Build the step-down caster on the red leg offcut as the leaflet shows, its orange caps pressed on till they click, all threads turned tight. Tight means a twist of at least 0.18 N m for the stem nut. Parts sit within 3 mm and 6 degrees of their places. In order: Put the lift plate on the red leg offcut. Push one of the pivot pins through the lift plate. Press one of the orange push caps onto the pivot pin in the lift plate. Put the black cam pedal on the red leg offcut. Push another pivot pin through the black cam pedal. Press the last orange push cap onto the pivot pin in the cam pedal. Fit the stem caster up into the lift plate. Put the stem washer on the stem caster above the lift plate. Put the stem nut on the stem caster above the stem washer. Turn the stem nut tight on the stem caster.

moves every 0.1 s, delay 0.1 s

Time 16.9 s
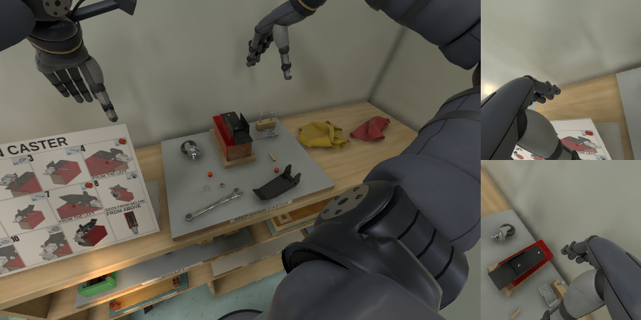C544 R514541373500600500431500573096t515488623i521606624m504606625r487607622l472604602e596522319 L426548342500600500569500427095t515512623i521394624m504394625r487393622l472396602e404524256 E456545

hold
R500497500 L500497500
R500491500e500491500 L500491500e500491500
R500483499e500483500 L500483499e499482500
R500476499e500477500 L500476499e500477500
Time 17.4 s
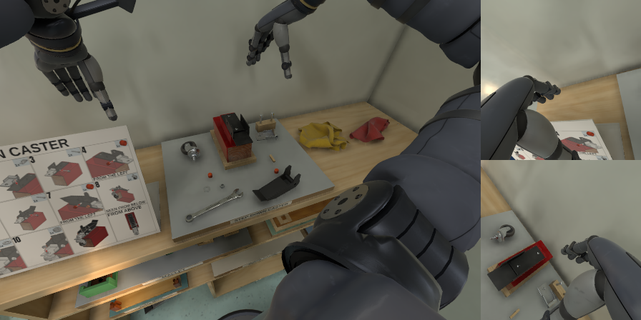C544 R514541373500600500431500573096t515488623i521606624m504606625r487607622l472604602e595523319 L426547342500600500569500427095t515512623i521394624m504394625r487393622l472396602e404525256 E456545

R500473499e499475500 L500473499e501476500
R500474500e499475499 L500474500e501476500
R500478500e500478500 L500478500e500478500
R499479500e500479500 L500479500e500479500
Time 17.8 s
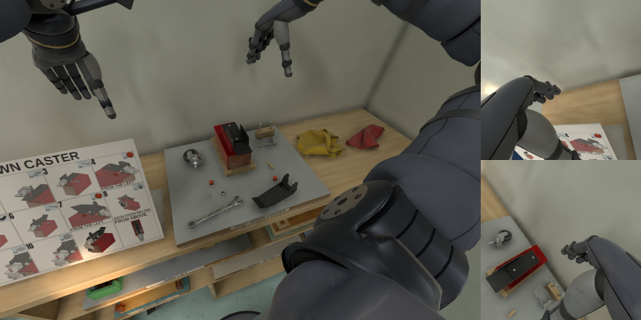C544 R514539373500600500431500573096t515488623i521606624m504606625r487607622l472604602e595522319 L426546342500600500569500427095t515512623i521394624m504394625r487393622l472396602e404524256 E456545

R499482500e501481500 L500482500e499481500
R500489500e502488501 L500489500e498486500
hold
hold
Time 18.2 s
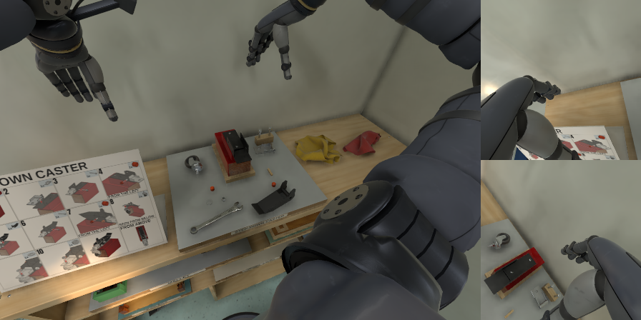C544 R514541373500600500431500573096t515488623i521606624m504606625r487607622l472604602e595522319 L426547342500600500569500427095t515512623i521394624m504394625r487393622l472396602e404524257 E456545

L499501500
hold
R500499499 L500499499
B500500499
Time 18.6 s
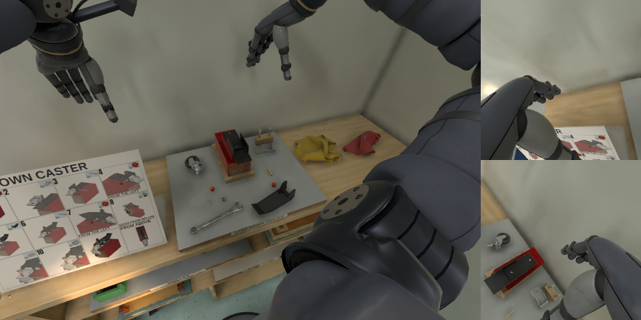C544 R514541373500600500431500573096t515488623i521606624m504606625r487607622l472604602e596522319 L425548342500600500569500427095t515512623i521394624m504394625r487393622l472396602e404524256 E456545

B500500494
B500500488
B500500481
B500500475
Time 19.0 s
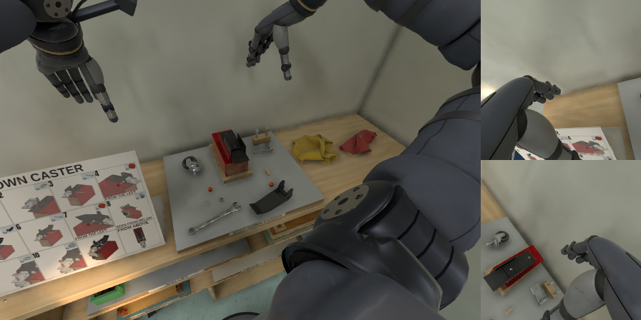C544 R514541373500600500431500573096t515488623i521606624m504606625r487607622l472604602e595522320 L426548342500600500569500427095t515512623i521394624m504394625r487393622l472396602e404524256 E456545

B500500469
R501500499 L501500500 B500500463
L501500500 B500500458
R501500500 B500500452
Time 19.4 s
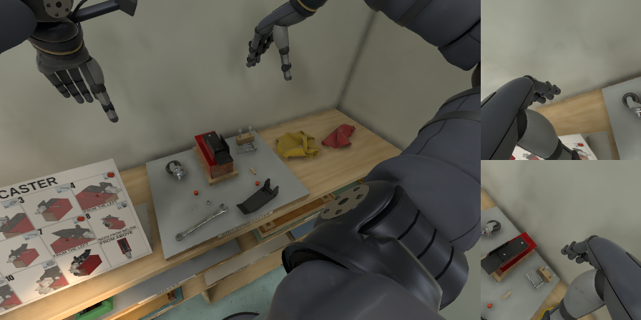C544 R514541373500600500431500573096t515488623i521606624m504606625r487607622l472604602e596522319 L426548342500600500569500427095t515512623i521394624m504394625r487393622l472396602e404524256 E456545

L501499500 B500500447
R501499500 B500500442
B500500438
R501499499 B500500434
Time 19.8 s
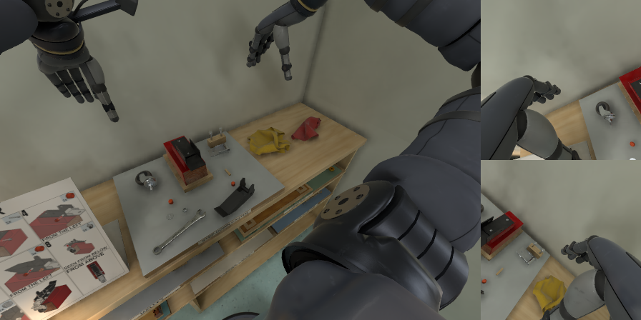C544 R514541373500600500431500573096t515488623i521606624m504606625r487607622l472604602e593523321 L426548342500600500569500427095t515512623i521394624m504394625r487393622l472396602e403524254 E456545

R501500499 B500500430
L501500500 B500500427
B500500424
B500500421
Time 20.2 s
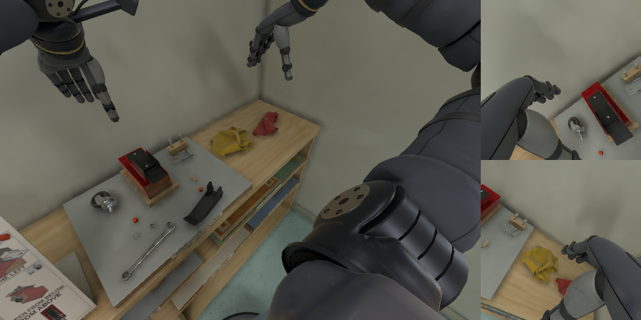C544 R515541373500600500431500573096t515488623i521606624m504606625r487607622l472604602e593523322 L426548342500600500569500427095t515512623i521394624m504394625r487393622l472396602e403524254 E456545

B500500418
R501499499 B500500416
B500500416
B500500415
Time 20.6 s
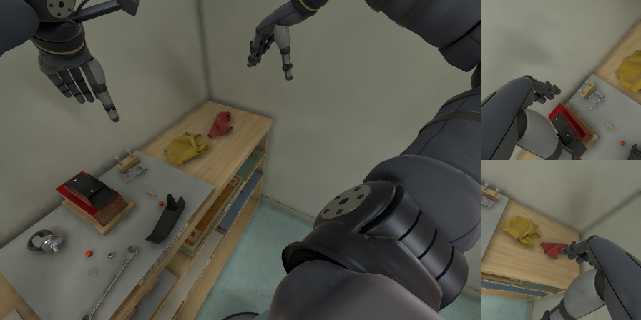C544 R515541373500600500431500573096t515488623i521606624m504606625r487607622l472604602e593523322 L426548342500600500569500427095t515512623i521394624m504394625r487393622l472396602e403524253 E456545

B500500414
B500500414
B500500416
B500500417
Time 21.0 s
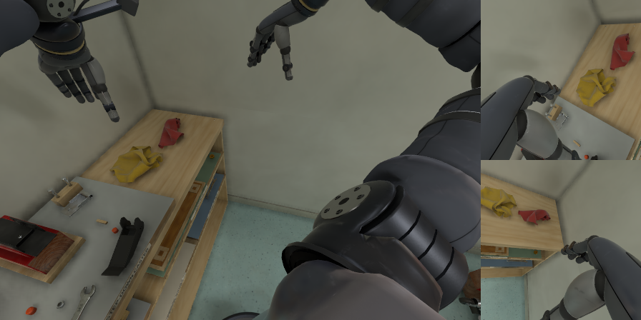C544 R515541373500600500431500573096t515488623i521606624m504606625r487607622l472604602e593523322 L426548342500600500569500427095t515512623i521394624m504394625r487393622l472396602e403524253 E456545

B500500418
B500500420
B500500423
B500500425
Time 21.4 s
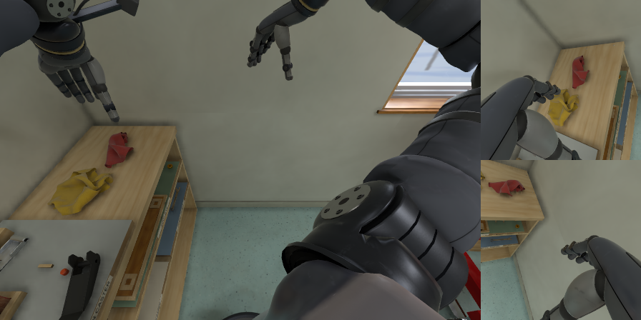C544 R515541373500600500431500573096t515488623i521606624m504606625r487607622l472604602e593523322 L426548342500600500569500427095t515512623i521394624m504394625r487393622l472396602e403524254 E456545

B500500429
R499500499 B500500433
B500500437
B500500441
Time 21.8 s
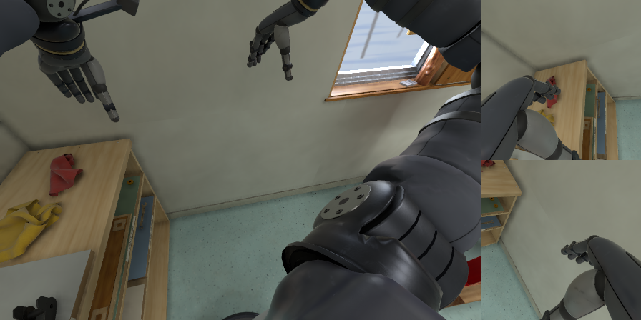C544 R515541373500600500431500573096t515488623i521606624m504606625r487607622l472604602e596523319 L426548342500600500569500427095t515512623i521394624m504394625r487393622l472396602e404524257 E456545

L499500499 B500500447
R499499500 B500500452
B500500457
B500500462
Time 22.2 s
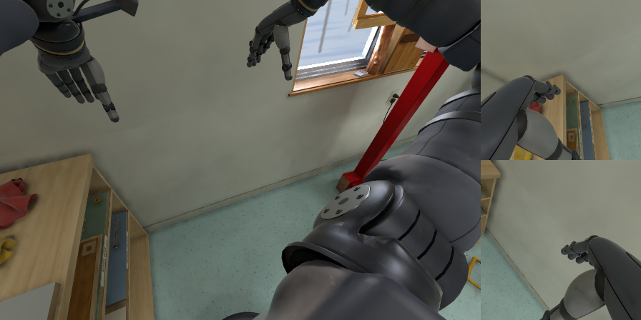C544 R514541373500600500431500573096t515488623i521606624m504606625r487607622l472604602e594523321 L426548342500600500569500427095t515512623i521394624m504394625r487393622l472396602e403524255 E456545

R499500499 L499499499 B500500468
B500500474
L499500499 B500500481
B500500487
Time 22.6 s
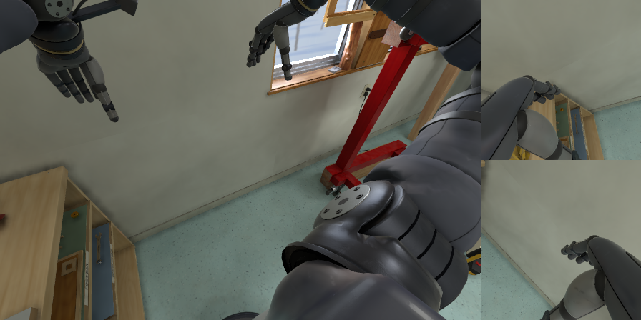C544 R514541373500600500431500573096t515488623i521606624m504606625r487607622l472604602e595523320 L426548342500600500569500427095t515512623i521394624m504394625r487393622l472396602e404524256 E456545

R498500500 L498500499 B500500493
B504500498
B514500501
B529500501
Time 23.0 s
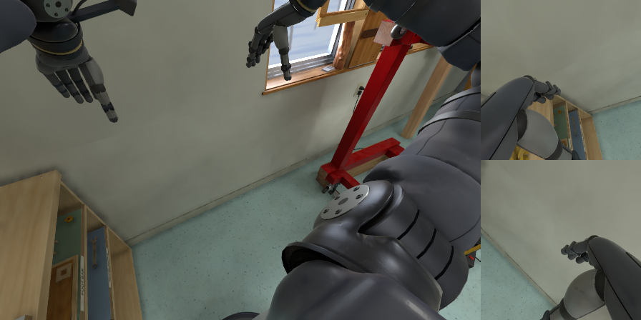C544 R514541373500600500431500573096t515488623i521606624m504606625r487607622l472604602e595523319 L425548342500600500569500427095t515512623i521394624m504394625r487393622l472396602e404524257 E456545

B543500501
B552500501
B557500501
B558500500
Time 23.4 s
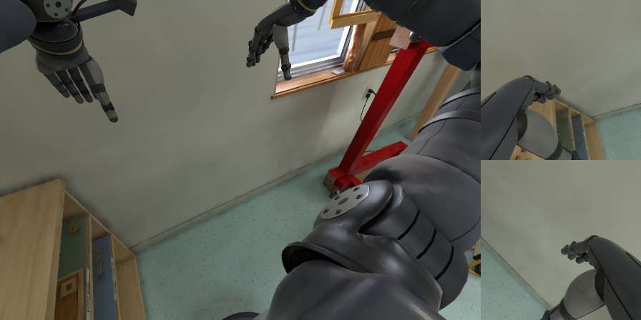C544 R514541373500600500431500573096t515488623i521606624m504606625r487607622l472604602e598523317 L426548341500600500569500427095t515512623i521394624m504394625r487393622l472396602e406524254 E456545

B554500500
B545500500
B532500500
R502498497 B518500500
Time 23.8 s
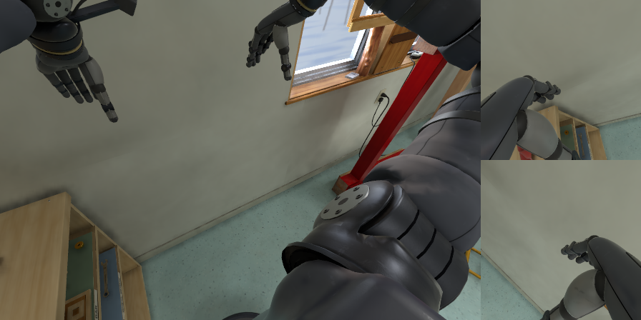C545 R514542373500600500431501573096t515488623i521606624m504606625r487607622l472604602e598522317 L426548341500600500569499427095t515512623i521394624m504394625r487393622l472396602e406524254 E456545

B505500502
B499500507
B499500515
B500500523
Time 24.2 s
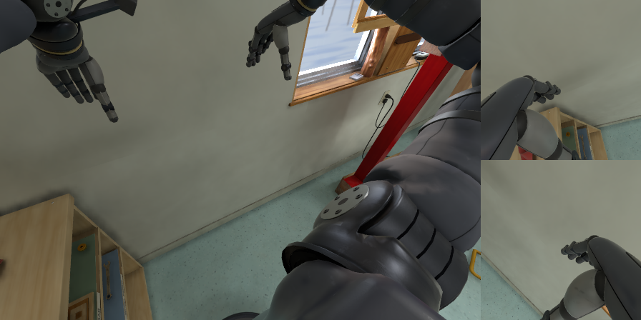C544 R514541373500600500431500573096t515488623i521606624m504606625r487607622l472604602e595522319 L426548342500600500569500427095t515512623i521394624m504394625r487393622l472396602e403524257 E456545

L495502502 B500500531
B500500538
R498500499 B500500545
B500500551
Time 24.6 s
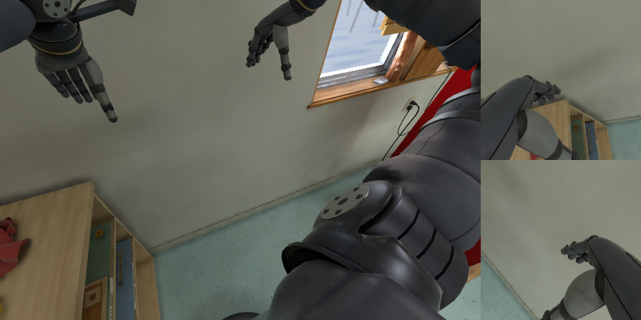C544 R514542373500600500431500573096t515488623i521606624m504606625r487607622l472604602e596522319 L425548341500600500569500427095t515512623i521394624m504394625r487393622l472396602e404524256 E456545

L500499498 B500500558
B500500563
R498500501 L498501500 B500500568
B500500572
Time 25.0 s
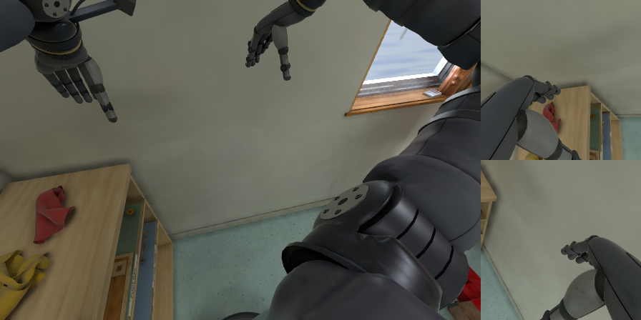C544 R514541373500600500431500573096t515488623i521606624m504606625r487607622l472604602e598522317 L425548341500600500569500427095t515512623i521394624m504394625r487393622l472396602e404524259 E456545

B500500576
B500500578
B500500581
L499500500 B500500583
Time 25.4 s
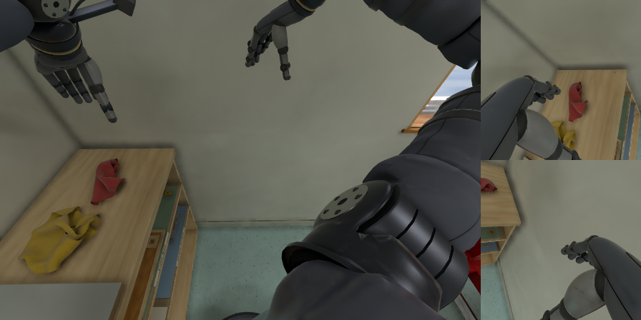C544 R513541373500600500431500573096t515488623i521606624m504606625r487607622l472604602e598522317 L425548341500600500569500427095t515512623i521394624m504394625r487393622l472396602e405524259 E456545

R499500500 L499500500 B500500584
B500500583
B500500582
B500500581
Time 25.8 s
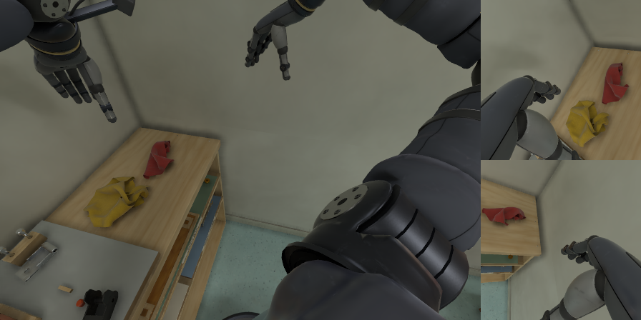C544 R513541373500600500431500573096t515488623i521606624m504606625r487607622l472604602e598522316 L425548341500600500569500427095t515512623i521394624m504394625r487393622l472396602e405524259 E456545

B500500579
B500500576
B500500572
R501500499 B500500568
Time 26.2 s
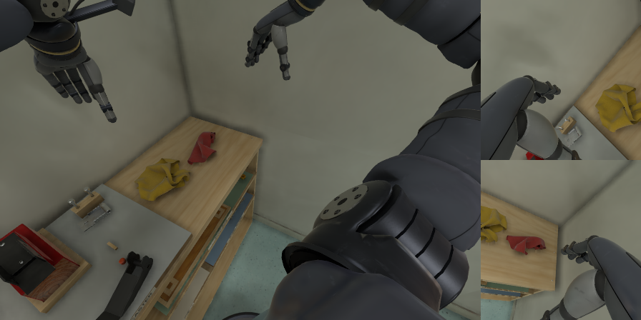C544 R513541373500600500431500573096t515488623i521606624m504606625r487607622l472604602e595522319 L425548341500600500569500427095t515512623i521394624m504394625r487393622l472396602e403524256 E456545

B500500563
B500500557
B500500551
L501500500 B500500545
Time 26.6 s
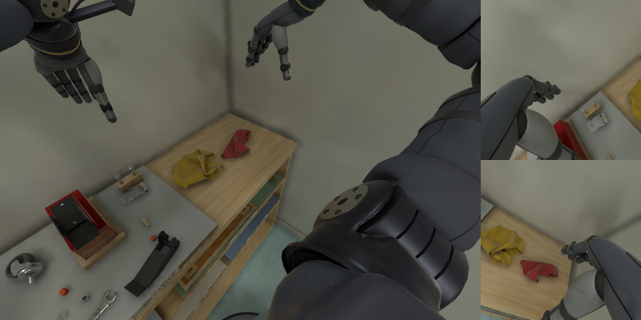C544 R513541373500600500431500573096t515488623i521606624m504606625r487607622l472604602e597522318 L425548341500600500569500427095t515512623i521394624m504394625r487393622l472396602e404524258 E456545

R501500500 B500500538
L501500500 B500500530
B500500522
R502499500 L502499500 B500500515
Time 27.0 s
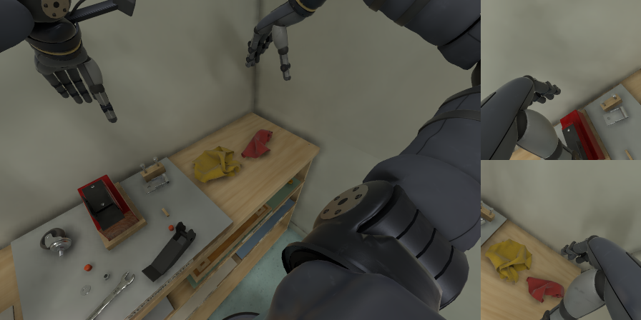C544 R514541373500600500431500573096t515488623i521606624m504606625r487607622l472604602e596522319 L425548341500600500569500427095t515512623i521394624m504394625r487393622l472396602e404524257 E456545

L502499501 B500500507
hold
R501500500 L501500500
hold
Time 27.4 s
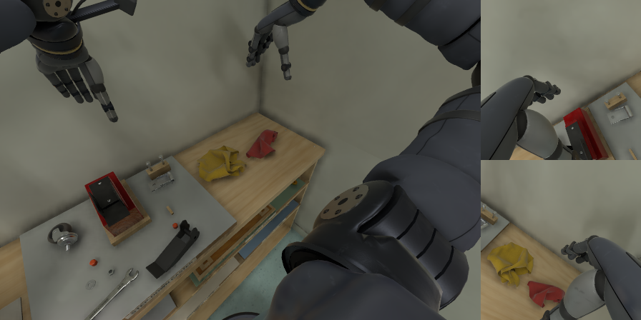C544 R514541373500600500431500573096t515488623i521606624m504606625r487607622l472604602e595522319 L426548342500600500569500427095t515512623i521394624m504394625r487393622l472396602e404524256 E456545

hold
hold
E504500
E523503
E554506
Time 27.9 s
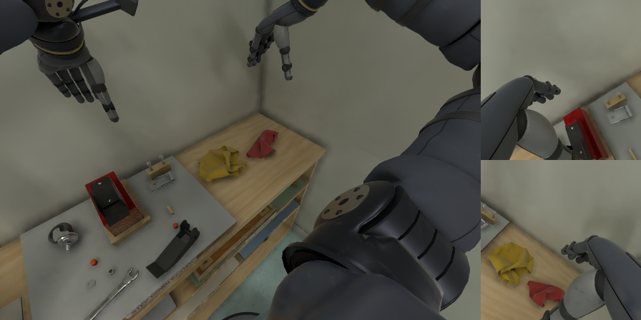C544 R515541373500600500432500573096t515488623i521606624m504606625r487607622l472604602e596522318 L427548342500600500568500427095t515512623i521394624m504394625r487393622l472396602e404524257 E457545

E587510
E612512
E622513
E614512
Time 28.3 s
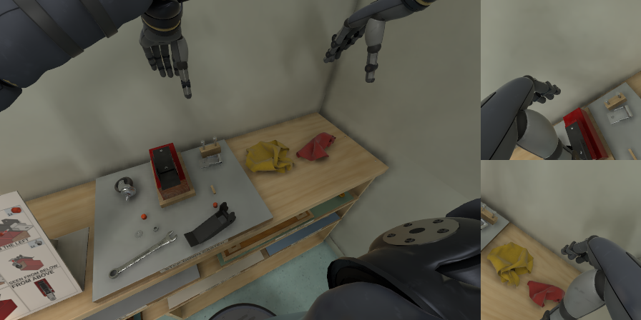C546 R557541362500600500457500590096t515488623i521606624m504606625r487607622l472604602e618522285 L463547358500600500543500410095t515512623i521394624m504394625r487393622l472396602e416524284 E474547

E589510
E554506
hold
hold
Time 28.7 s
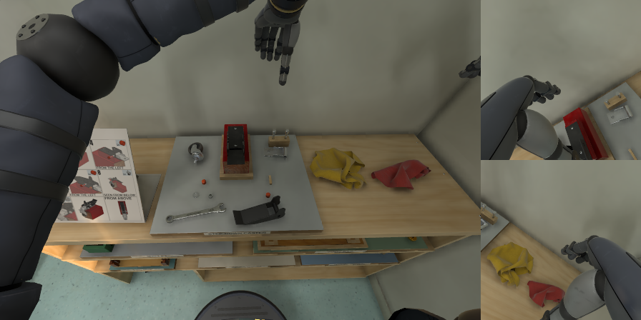C549 R607540325500600500499500600096t515488623i521606624m504606625r487607622l472604602e630521230 L520546361500600500501500400095t515512623i521394624m504394625r487393622l472396602e447523313 E499550

hold
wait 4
Ri499500500m500491500r500498500
Ri497500500m500470494r500475500l501490505
Ri495500500m501448474r501445484l504460505
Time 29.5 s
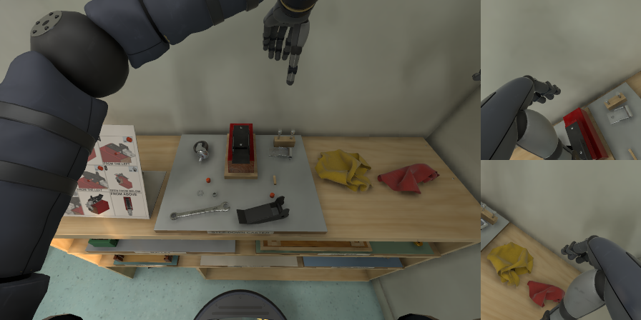C549 R609540323500600500501500600096t515488623i521606624m504604625r487606622l472604602e630521227 L523546361500600500499500400095t515512623i521394624m504394625r487393622l472396602e448523314 E500550

Ri495500500m502451454r502442458l507438483
Rm502472458r502464448l506450456
Rr501489463l503478457
Rr501499485l500499478
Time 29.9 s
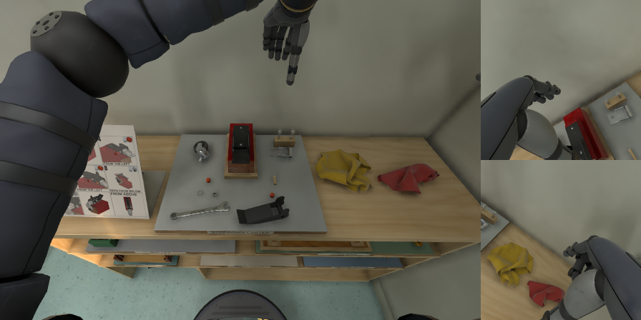C549 R609540323500600500501500600072t515488623i515605624m506545582r489541582l478540585e630521227 L523546361500600500499500400095t515512623i521394624m504394625r487393622l472396602e448523314 E500550

Rl500500494
Rr500500499l501500498
Rl501500498
hold
Rl500500498
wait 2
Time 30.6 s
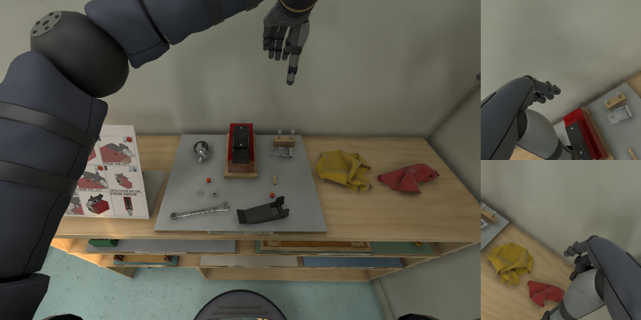C549 R609540323500600500501500600072t515488623i515605624m506544575r490540566l479539561e630521227 L523546361500600500499500400095t515512623i521394624m504394625r487393622l472396602e448523314 E500550

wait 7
R493508499500498500500t500502500i500496501 L491500497
R485519498500495499500t500510502i500484502 L481501495
R476531498501492499500t500513501i500483501 L468502493
R468539497501488499500t500514500i500487500 L459503491e458503500
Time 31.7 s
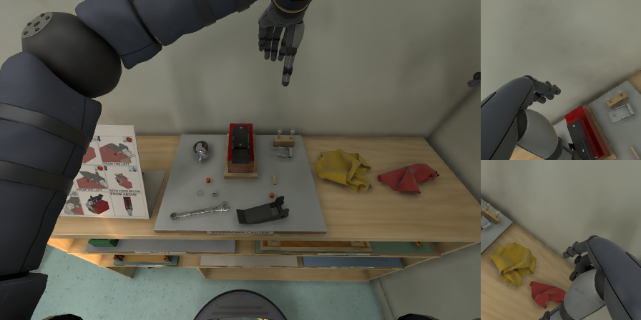C549 R606544322500600500497500600065t515491624i515599625m506544575r490540566l479538560e631523227 L519546360500600500499500400095t515512623i521394624m504394625r487393622l472396602e444523315 E500550

R464544498502484498500t500511500i500490500 L456502490e454495495
R463546499502482498500t500511500i500494500 L459502489e456494492
R463547502502480498500t500507500 L468502491
R464547508502479498500t500501500 L479501494
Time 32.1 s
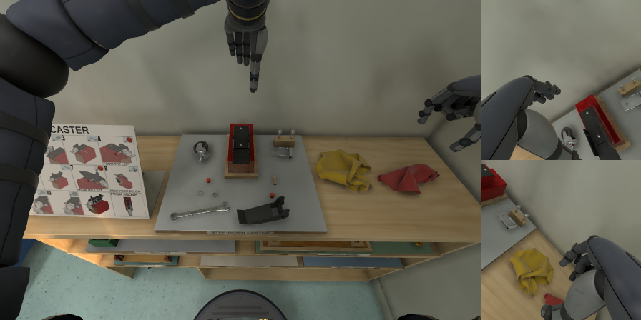C549 R592562322503600503475498597041t515508624i515582625m506544575r490540566l479538560e633532228 L502548356500600500500500400095t515512623i521394624m504394625r487393622l472396602e425523313 E500550

R466547516502478498500t500508500i501490500m500500498r500500499l500501498 L490501498
R467546521502477498500t500502500i500499500m500500499r500501500l500501499 L498501501
R469543526503476497500t500509499i500493499m500500499r500500499
R470540531503476497500t500498500i500505500m500500501r500500501
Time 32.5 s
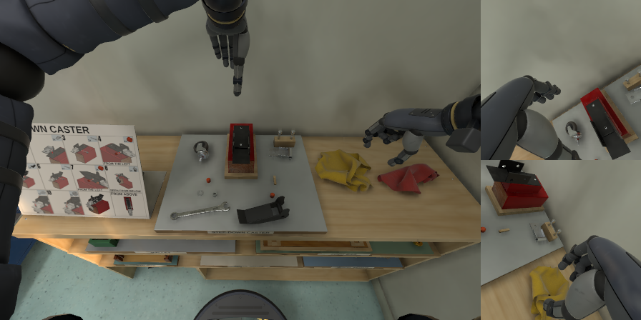C549 R576582328505600507445497583031t515515624i516576625m506544573r490540566l478539559e635551242 L496548354500600500499500400095t515512623i521394624m504394625r487393622l472396602e419524312 E500550

R470537536503476497500
R471535539503477497500
R474534541503478497500
R475533543503478497500
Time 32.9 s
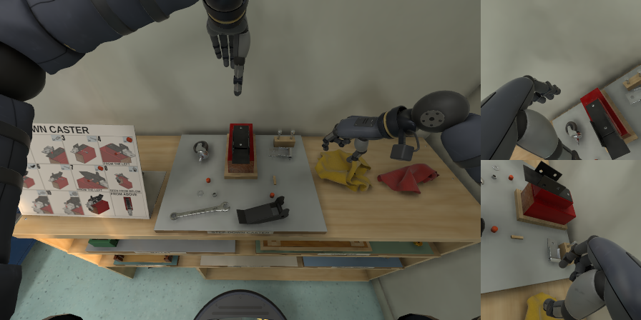C549 R564599343506599512419497558034t515513624i515581625m506544574r490540566l478539559e625576264 L496548354500600500499500400095t515512623i521394624m504394625r487393622l472396602e420524312 E500550

R476532543503479498500
R476532543503481498500
R477531541503485498500
R479528537503488498500
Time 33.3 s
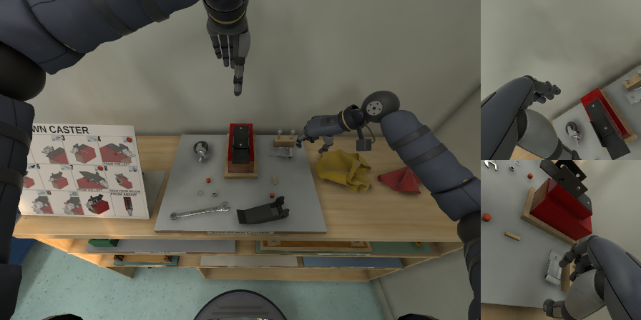C549 R553614362504598517405499530035t515513624i516581625m506544574r490540566l478539559e609586282 L496548354500600500499500400095t515512623i521394624m504394625r487393622l472396602e420524312 E500550

R484521529502491499500
R490513520502495499500
R496506509501498500500
hold
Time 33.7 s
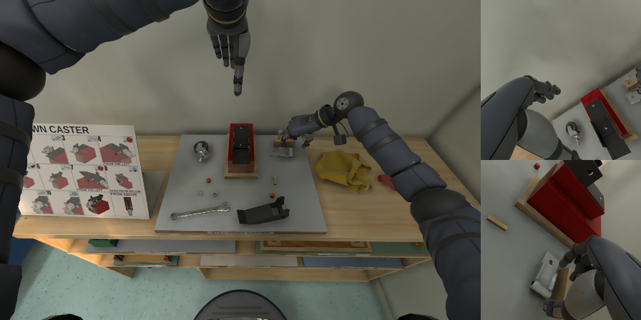C549 R546623374503598520401500517035t515513624i516581625m506544574r490540566l478539559e597588293 L496548354500600500499500400095t515512623i521394624m504394625r487393622l472396602e420524312 E500550

hold
R501500500
hold
hold
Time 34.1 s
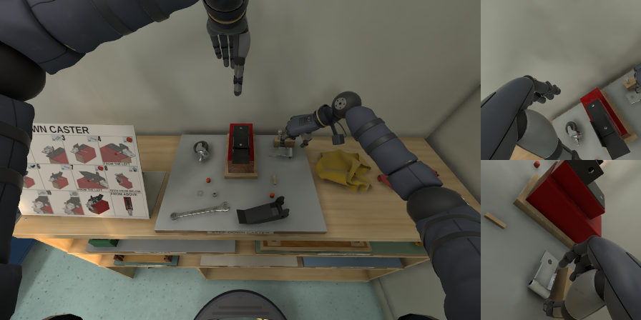C549 R545624376503598520401500516035t515513624i516581625m506544574r490540566l478539559e596588293 L496548354500600500499500400095t515512623i521394624m504394625r487393622l472396602e420524312 E500550

Li499500500m500507500r500502500
Li497500500m500533494r500520501l501508504
Li495500500m501555473r501552487l503537506
Lm502549457r502561457l507561486
Li497500500m502526462r502540448l506552460
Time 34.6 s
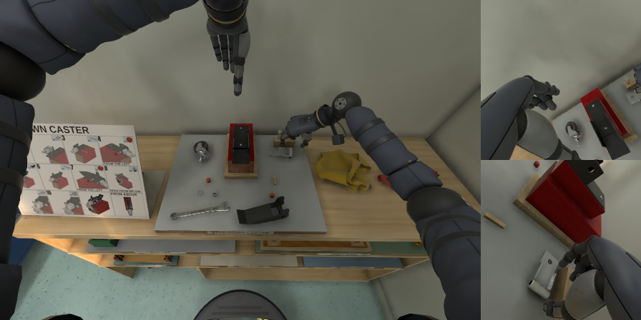C549 R545624376503598520401500516035t515513624i516581625m506544574r490540566l478539559e596588293 L496548354500600500499500400084t515512623i518395624m504430617r488420621l473410608e420524312 E500550

Lr502512463l504525456
Lm500503492r501501488l500503472
Lm500500494r500500498l500500492
R500501500 Lm500500496r500500498l501500498
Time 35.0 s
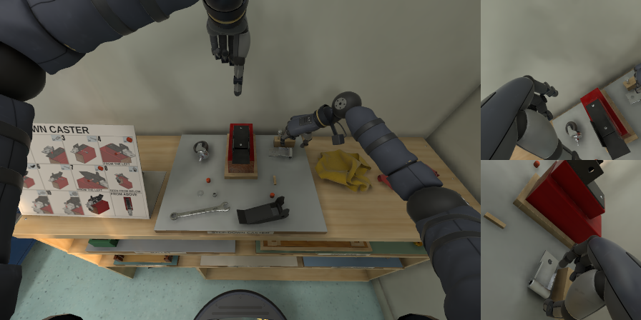C549 R545624376503598520401500516035t515513624i516581625m506544574r490540566l478539559e596588293 L496548354500600500499500400071t515512623i515395624m506456579r490460570l479462566e420524312 E500550

R501510502 Lr500500498l501500498
R501519503501501499500 Lr500500498l500500498
R501525504 Lr500500498l500500499
R501525505 Ll500499499
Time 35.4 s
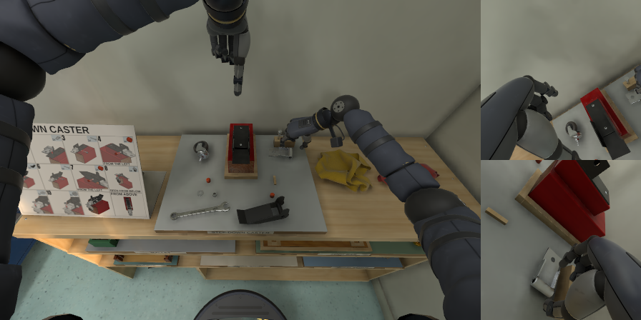C549 R546627377503598520401500516035t515513624i516581625m506544574r490540566l478539559e595589293 L496548354500600500499500400071t515512623i515395624m506457574r490460568l479462561e420524312 E500550

R501520504
R501514502
hold
R500501501
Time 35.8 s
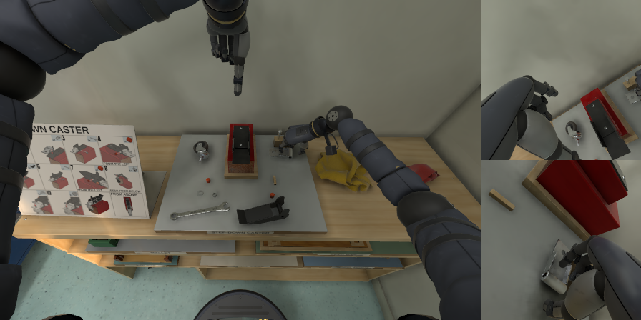C549 R546637378504598521401500517035t515513624i516581625m506544574r490540566l478539559e592592293 L496548354500600500499500400071t515512623i515395624m506457574r490460566l479461559e420524312 E500550

hold
Ri499500500
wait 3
Rt500503500i500497500
Rt500505500i501495500
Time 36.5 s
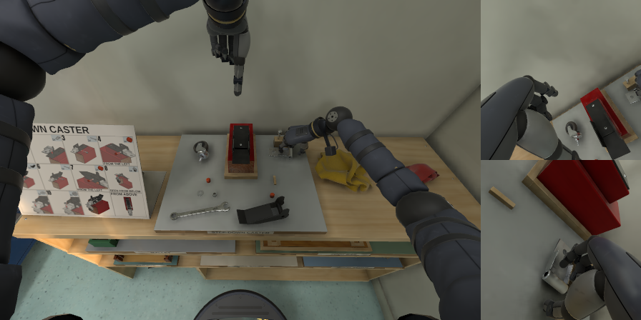C549 R546637379504598521401500517035t515513624i514581625m506544574r490540566l478539559e592592293 L496548354500600500499500400071t515512623i515395624m506457574r490460566l479461559e420524312 E500550

hold
Rt500504500i501495500
Rt500504500i500495500
Rt500504500i500495500
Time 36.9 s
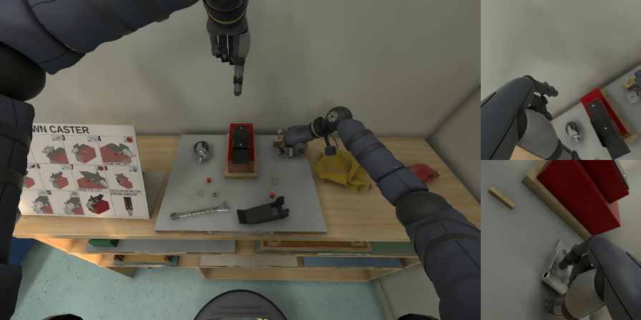C549 R546637379504598521401500517028t515517624i515577625m506544574r490540566l478539559e592592293 L496548354500600500499500400071t515512623i515395624m506457574r490460566l479461559e420524312 E500550

Rt500504500i500495500
Rt500504500i500495500
Rt500504500i500495500
R500501500t500504500i500495500
